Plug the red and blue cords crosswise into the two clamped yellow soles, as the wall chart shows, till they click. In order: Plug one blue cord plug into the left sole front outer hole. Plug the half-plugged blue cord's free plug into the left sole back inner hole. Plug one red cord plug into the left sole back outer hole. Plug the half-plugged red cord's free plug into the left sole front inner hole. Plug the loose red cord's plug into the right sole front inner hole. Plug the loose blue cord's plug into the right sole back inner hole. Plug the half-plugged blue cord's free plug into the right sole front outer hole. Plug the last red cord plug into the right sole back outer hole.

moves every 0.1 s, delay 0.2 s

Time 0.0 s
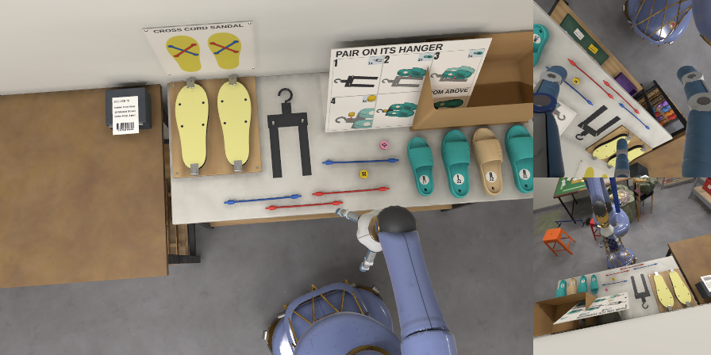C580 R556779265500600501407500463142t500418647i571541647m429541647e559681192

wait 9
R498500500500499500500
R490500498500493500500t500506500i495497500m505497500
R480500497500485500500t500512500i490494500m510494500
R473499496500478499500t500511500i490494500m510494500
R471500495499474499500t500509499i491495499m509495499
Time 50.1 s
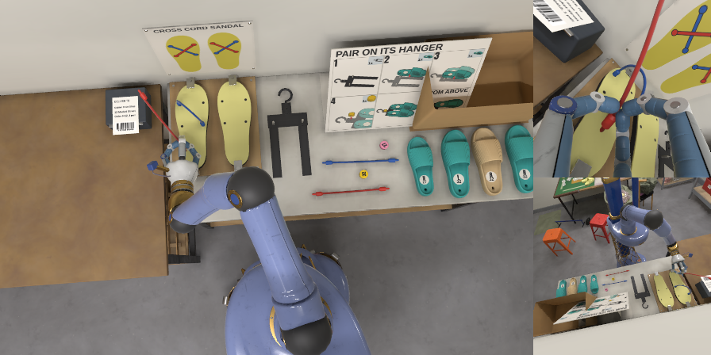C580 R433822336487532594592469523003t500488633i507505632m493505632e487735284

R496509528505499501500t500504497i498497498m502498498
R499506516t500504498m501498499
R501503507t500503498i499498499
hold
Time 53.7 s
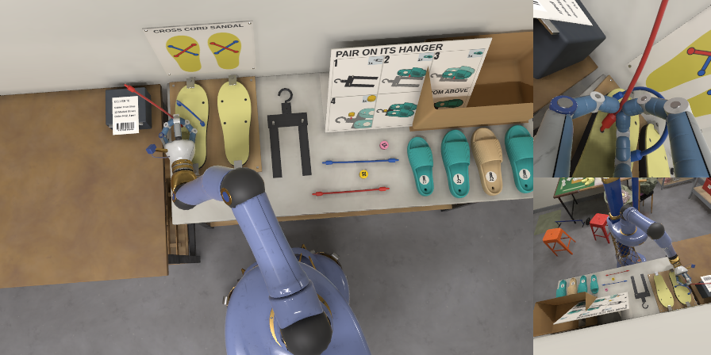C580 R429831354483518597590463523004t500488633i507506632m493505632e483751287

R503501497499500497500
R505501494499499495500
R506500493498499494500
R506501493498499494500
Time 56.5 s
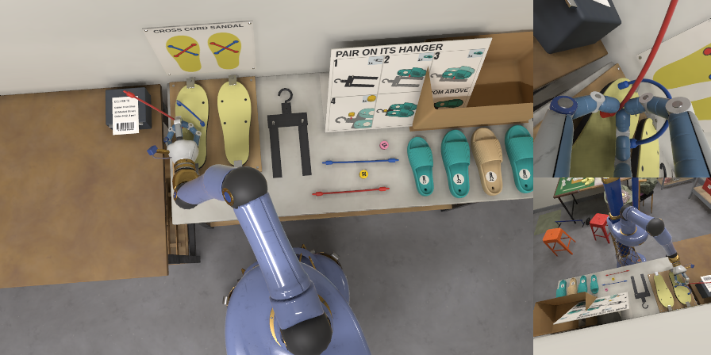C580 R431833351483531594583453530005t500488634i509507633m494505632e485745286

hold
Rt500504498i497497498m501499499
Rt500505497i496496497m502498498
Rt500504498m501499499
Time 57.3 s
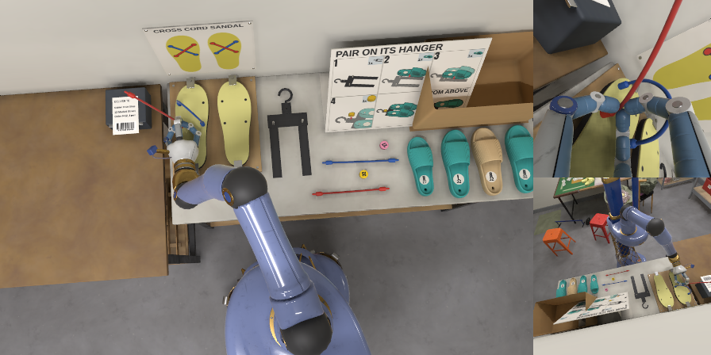C580 R431833351483531594583453531006t500487634i509507633m493505632e485745286

Rt500495500i511504501
Ri508503500
hold
Ri503501500
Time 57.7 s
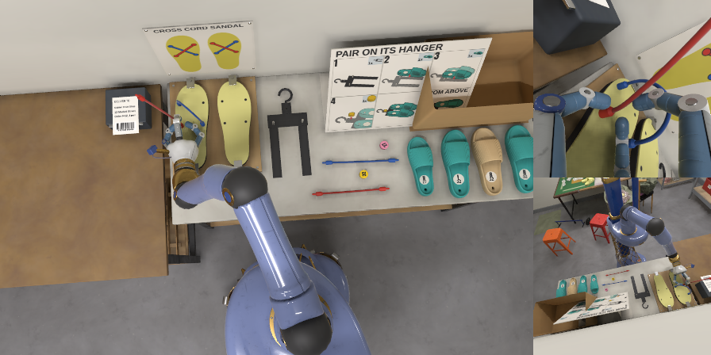C580 R431833351483531594583453531031t500476633i520512632m480511633e485744286

hold
Ri500499501
Ri499499501
Ri498498501
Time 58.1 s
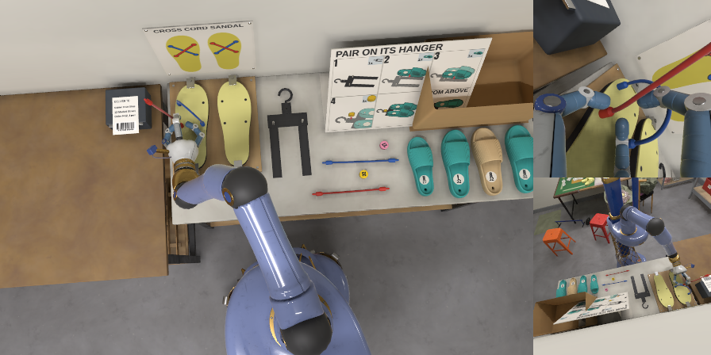C580 R431833351483531594583453531035t500476633i524514632m479512633e485744286

hold
Ri498498500
Ri498498500
Ri497498499
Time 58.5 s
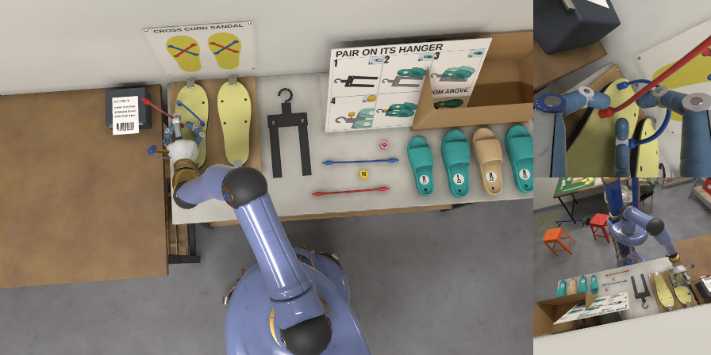C580 R431832351483531594583453531034t500476633i523513633m479512633e485744286

hold
hold
Ri498499499
hold
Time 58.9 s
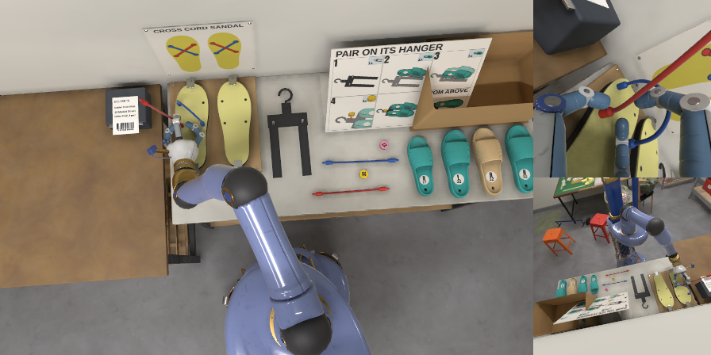C580 R431832351483531594583453531032t500476633i522512633m479512633e485744286

Ri498500499
hold
hold
hold
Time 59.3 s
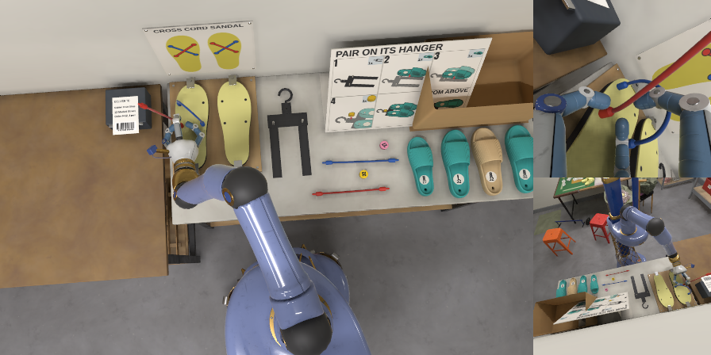C580 R431832351483531594583453531032t500476633i521512633m479512633e485744286

hold
hold
hold
Ri500499500
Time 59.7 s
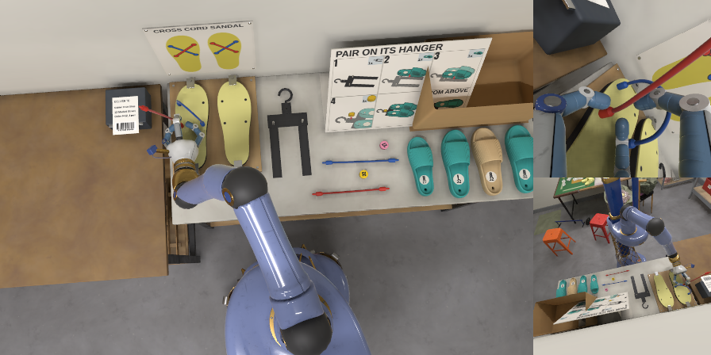C580 R431833351483531594583453531032t500476633i520512632m479512633e485744286

hold
hold
hold
R502494489499498498500
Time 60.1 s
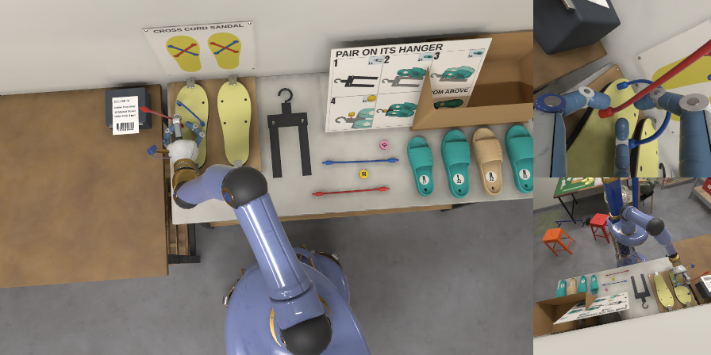C580 R431833351483531594583453531032t500476633i520512632m479512633e485744286

R504488479498495494500
R505484475501490485500
R504485478506486474500
R501486483510484466500
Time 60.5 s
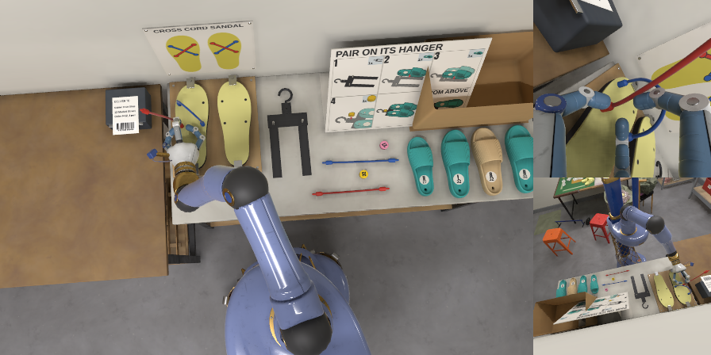C580 R432829346480534592578448535032t500476633i520512632m479512633e485737284

R499486489513484462500
R497487494515484460500i500501500e480486481
R496488496515485460500e481489482
R496488498516486461500
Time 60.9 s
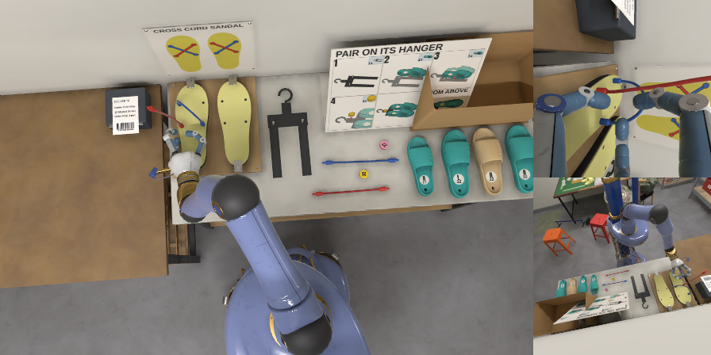C580 R432824340476531592542418539032t500476633i520511632m479512633e480730278

R497488499517487461500
R497488500518488460500
R497488500518488460500
R497489500518490460500
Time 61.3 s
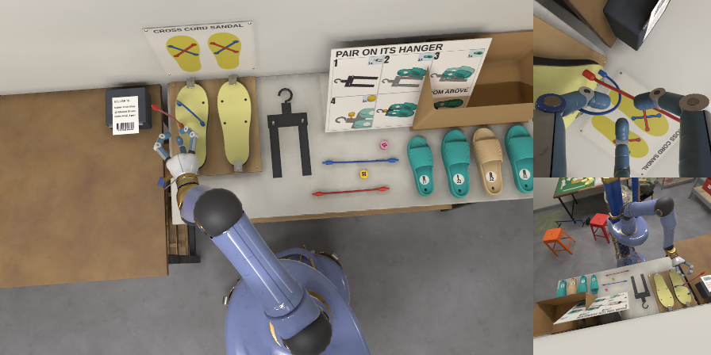C580 R431819339472525593482404521032t500476633i520512633m479512633e472726271

R498488501519491460500
R498487503519492460500
R498487503519493460500
R498486503520494460500e484504482
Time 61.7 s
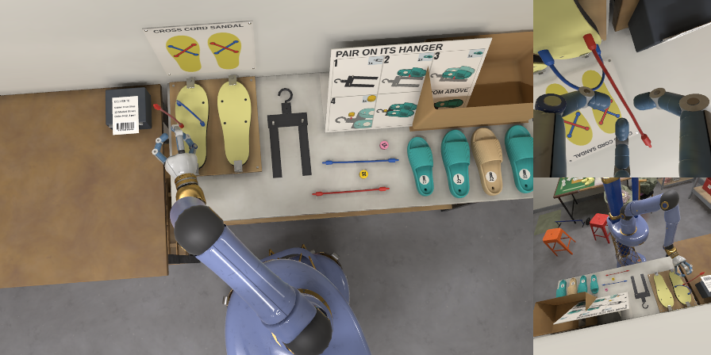C580 R429814339470517594430430491032t500476633i520512633m479512633e463725262

R499486504520495462500
R499486504517497468500
R499488504513498476500
R499492502508499486500
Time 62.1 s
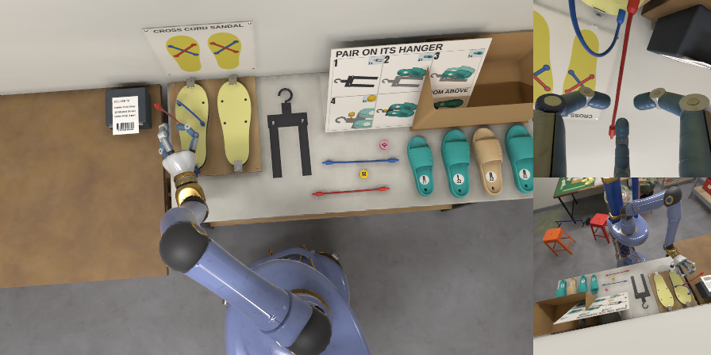C580 R429808340468509594406484470032t500476633i520512633m479512633e456726255

hold
hold
hold
R498491503501500499500
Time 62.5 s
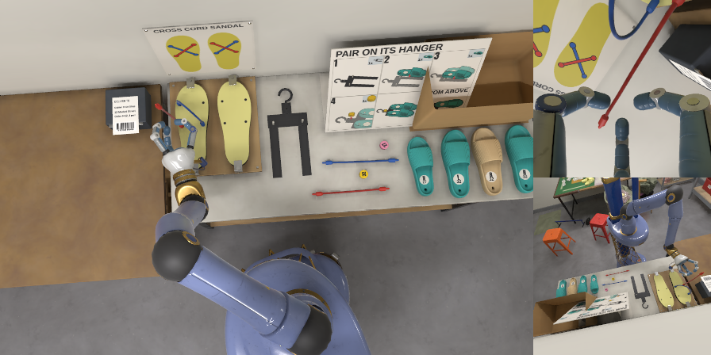C580 R428805341468504595406511468032t500476633i520512633m479512633e453727251

R494482507502500498500
R492479512502500497500
R491483516502500497500
R492490516
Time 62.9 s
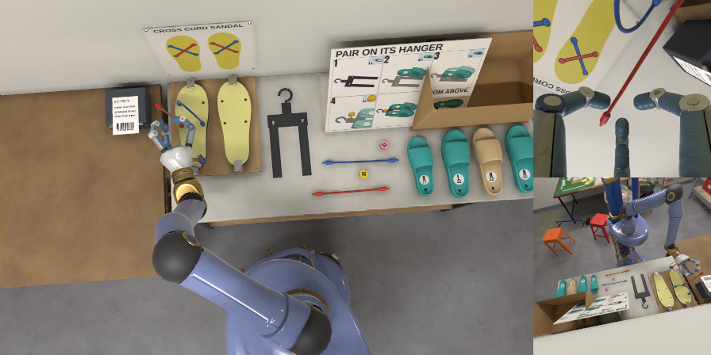C580 R427801343468503595406513468032t500476633i520512633m479512633e454725250

R495497512
R498500507
hold
hold
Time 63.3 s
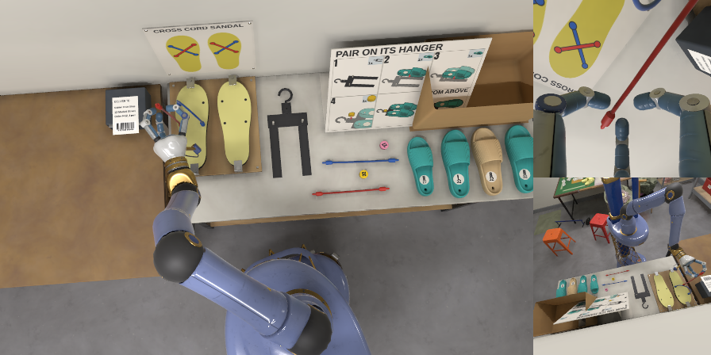C580 R424797349468503595407516468032t500476633i520512633m479512633e455724251

hold
Rt500505500i496497500m505497500
hold
Rt500505500i496497500
Rt500504500i496497500m505497500
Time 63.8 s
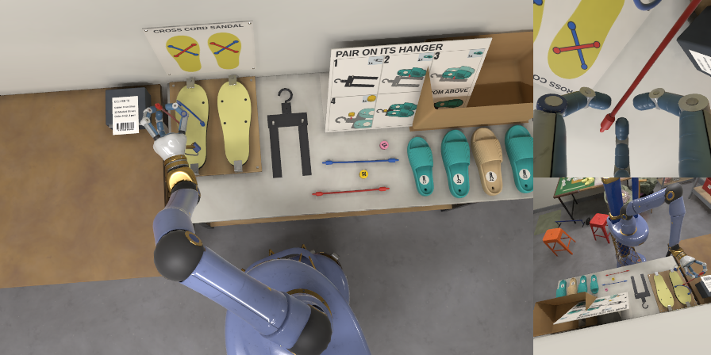C580 R424797349468503595407516468027t500478633i519511633m481511633e455724251

Rt500504500i496497500m505497500
Rt500504500i496498500
Rt500504500i495498500m505497500
Rt500505500i495498500
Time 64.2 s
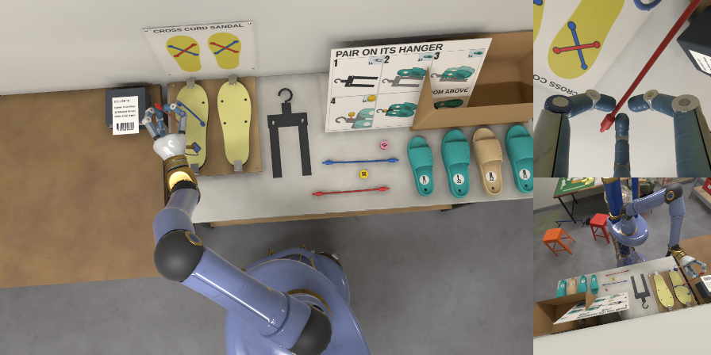C580 R424797349468503595407516468016t500484633i514508633m487507633e455724251

Rt500503499i498499499m501500499
Rt500503497i497497497m504498497
Rt500504497i495496496m506496496
Rt500503498i496497498m505497498
